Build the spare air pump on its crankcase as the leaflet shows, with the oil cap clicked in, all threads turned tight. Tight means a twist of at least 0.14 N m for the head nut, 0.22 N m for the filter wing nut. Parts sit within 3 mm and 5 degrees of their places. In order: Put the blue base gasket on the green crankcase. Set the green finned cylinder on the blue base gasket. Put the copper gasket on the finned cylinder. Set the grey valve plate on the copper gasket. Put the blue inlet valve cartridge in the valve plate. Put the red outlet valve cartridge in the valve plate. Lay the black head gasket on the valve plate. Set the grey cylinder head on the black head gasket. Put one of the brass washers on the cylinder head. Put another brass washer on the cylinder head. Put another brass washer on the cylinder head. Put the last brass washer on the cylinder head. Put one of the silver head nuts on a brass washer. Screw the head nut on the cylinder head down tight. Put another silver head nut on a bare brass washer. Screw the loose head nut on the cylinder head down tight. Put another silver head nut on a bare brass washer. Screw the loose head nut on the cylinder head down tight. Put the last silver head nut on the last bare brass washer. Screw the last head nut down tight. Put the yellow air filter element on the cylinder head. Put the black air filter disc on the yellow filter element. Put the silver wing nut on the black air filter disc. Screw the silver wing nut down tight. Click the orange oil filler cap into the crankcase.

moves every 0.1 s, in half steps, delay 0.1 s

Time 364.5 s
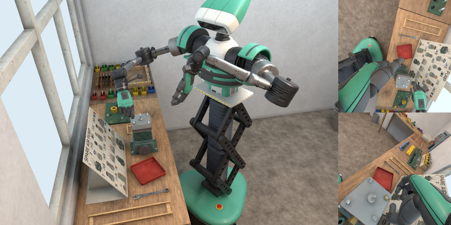C534 R443705549503600508524507403015t517526606i518568608m506544574r490541566l478539560e458665647 L495651516418541540466409524010t569412587i529391620m505384627r482390621l459407604e600635477

R479472526517534496500
R478474528515534497500
R478478528515534497500
R478484528513534498500
R476492529513536498500
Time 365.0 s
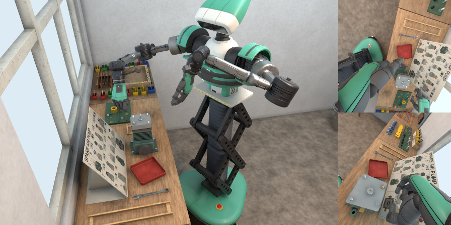C534 R438698557510598519493520402015t517526606i518568608m506544574r490541566l478539560e457661650 L495651516418541540466409524010t569412587i529391620m505384627r482390621l459407604e600635477

R477496530513536498500
R477502530512536499500
R476508532510536500500
R476512532510534500500
R476514532510534500500
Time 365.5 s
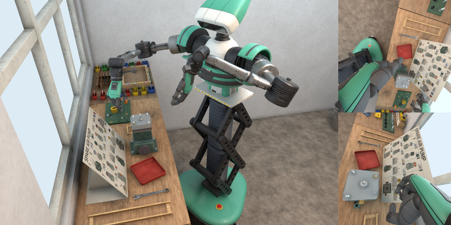C534 R431699566519595524462530412015t517526606i518568608m506544574r490541566l478539560e458659654 L495651516418541540466409524010t569412587i529391620m505384627r482390621l459407604e600635477

R477516533509536503500
R475518534508536504500
R475520534508536504500
R475522534506536505500
R474524535506538505500
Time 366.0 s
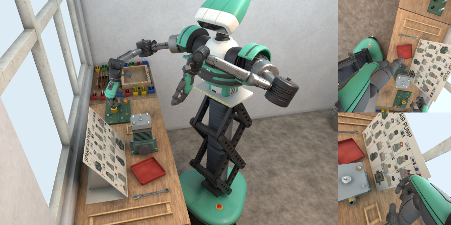C534 R425705575524594524434534433015t517526606i518568608m506544574r490541566l478539560e459659659 L495651516418541540466409524010t569412587i529391620m505384627r482390621l459407604e600635477

R473524538505538507500
R473526538505536507500e506494520
R473530538503536508500e508494521
R473532538502536510500
R475536542502536510500
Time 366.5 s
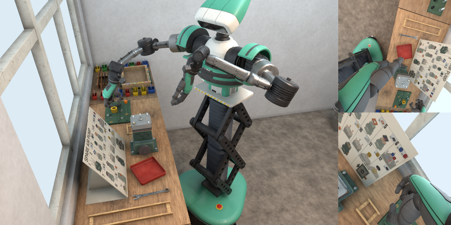C534 R418711584526595519415531458015t517526606i518568608m506544574r490541566l478539560e460658663 L495651516418541540466409524010t569412587i529391620m505384627r482390621l459407604e600635477

R474536543501534512500
R472542544499534513500
R472546544499536513500
R472552544499536513500
R474560543498534514500
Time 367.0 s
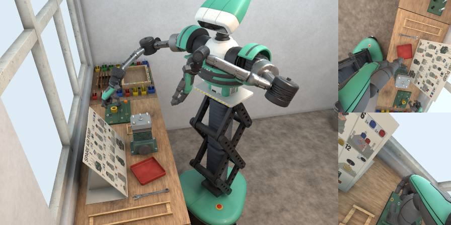C534 R410724596519598510402520491015t517526606i518568608m506544574r490541566l478539560e464660669 L495651516418541540466409524010t569412587i529391620m505384627r482390621l459407604e600635477

R473570545496532515500
R473578545495532518500
R474586547495532518500
R474590547495532518500
R477580540494528516500
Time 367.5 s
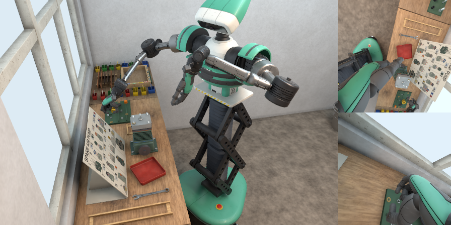C534 R402746609506600502402506521015t517526606i518568608m506544574r490541566l478539560e466665670 L495651516418541540466409524010t569412587i529391620m505384627r482390621l459407604e600635477

R482562530495522513500e500518490
R489538520499514508500
R496514508
hold
hold
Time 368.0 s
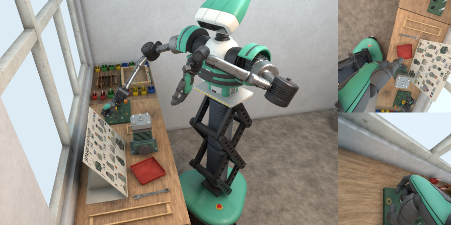C534 R399755613500600500405500531015t517526606i518568608m506544574r490541566l478539560e466668669 L495651516418541540466409524010t569412587i529391620m505384627r482390621l459407604e600635477

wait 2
R500514500
R500528503
R501534502
R500528500
R500522500
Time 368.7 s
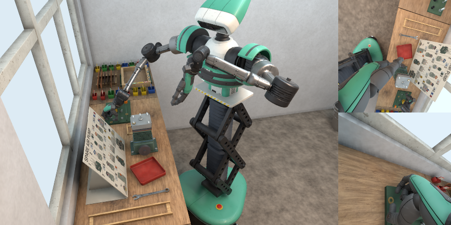C534 R399761613500600500405500531015t517526606i518568608m506544574r490541566l478539560e466671667 L495651516418541540466409524010t569412587i529391620m505384627r482390621l459407604e600635477

R501514502
R502506499
hold
R500502500
Ri499500501
Rt500503500i500498501
Rt500505500i500496501
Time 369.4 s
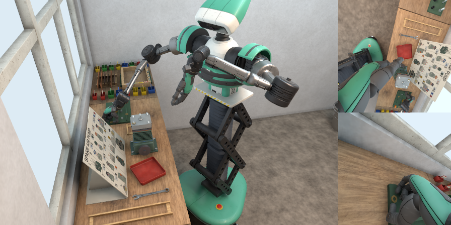C534 R399763613500600500405500531015t517526606i517568607m506544574r490541566l478539560e466672666 L495651516418541540466409524010t569412587i529391620m505384627r482390621l459407604e600635477

Ri500495500
Ri500495500
Ri500495500
Rt500501500
Rt500502500i500496501
